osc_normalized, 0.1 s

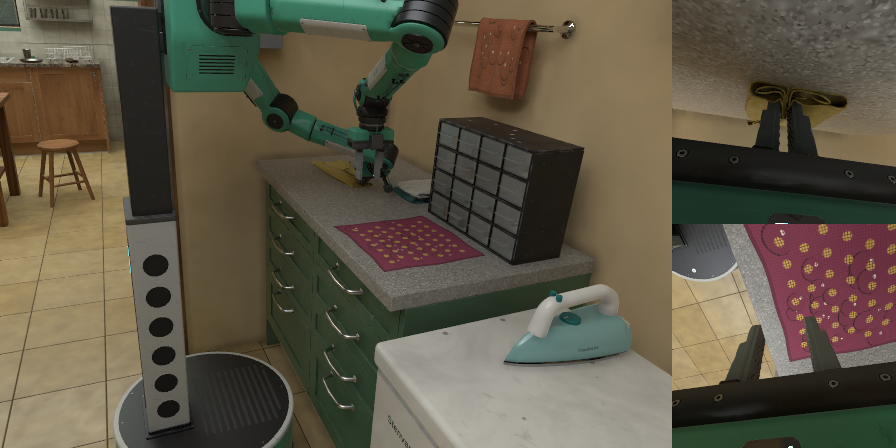R 414 -235 1099, 0 0 -100, 100 -7 0, 40. L 620 204 930, 0 77 -64, -100 0 0, 8. Base. Camera -186 -1394 1485, 38 85 -38, 92 -39 5

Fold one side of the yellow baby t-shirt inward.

[0.000, 0.000, 0.000, 0.000, 0.000, 0.000, 0.27, 0.000, 0.000, 0.000, 0.000, 0.000, 0.000, 0.85, 0.000, 0.000, 0.000]
